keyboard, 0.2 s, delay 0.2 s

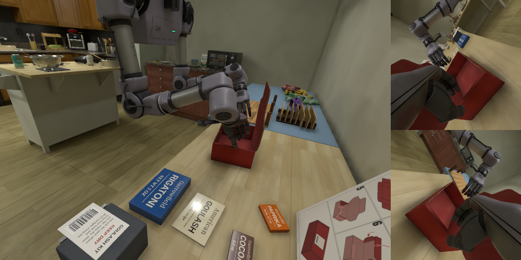R 173 313 572, 40 92 4, 22 -14 96, 32, tips 15 23 125, 23 71 125, 5 69 125, -13 70 122, -33 70 109. L 252 314 816, 30 91 -27, 38 15 91, 31, tips 15 -24 124, 23 -70 125, 5 -70 125, -13 -70 122, -33 -71 109. Base. Camera 1241, 3 44 90, 100 -7 0

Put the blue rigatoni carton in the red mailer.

R> a13 r4 s13 i1 e6 j3 x1 L> r10 w8 k1 q4 j6
